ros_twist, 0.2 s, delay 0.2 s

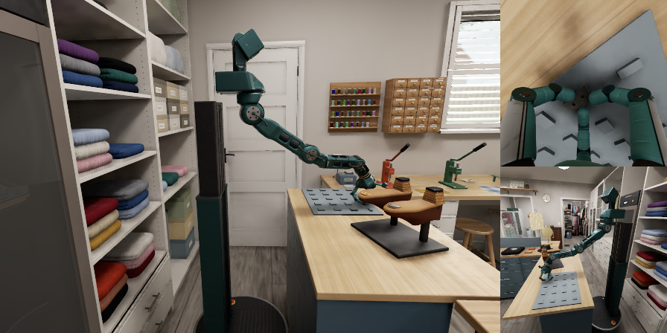R 669 141 936, 0 0 -100, -91 -42 0, 24, tips 0 -23 137, 16 9 135, -17 10 135. Base. Camera 161 -1211 1433, -7 98 -21, 100 7 -2

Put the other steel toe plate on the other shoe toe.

twist: {linear: {x: -0.005, y: -0.017, z: 0.077}, angular: {x: 0.00, y: 0.00, z: 0.00}}
gripper: {position: 0.009}
thumb: {thumb_x: 0.000, thumb_y: 0.000, thumb_z: 0.000}
index: {index_x: 0.000, index_y: 0.000, index_z: 0.000}
middle: {middle_x: 0.000, middle_y: 0.000, middle_z: 0.000}
cmd_vel: {linear: {x: 0.000, y: 0.000}, angular: {z: 0.00}}
